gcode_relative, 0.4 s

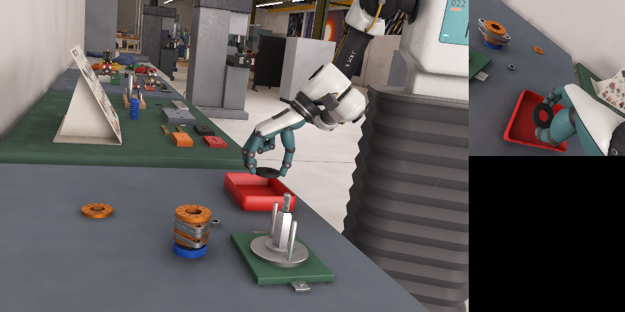R 253 -375 77, 0 -1 -100, 26 -96 1, 50, tips 15 14 124, 24 79 126, 6 79 125, -10 43 56, -22 42 51. Base. Camera 1173 -292 333, -95 -17 -25, -20 97 11

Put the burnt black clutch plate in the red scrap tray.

G91 G1 X1.2 Y-1.4 Z-26.8 A0.0 B0.0 C0.0 S34.8
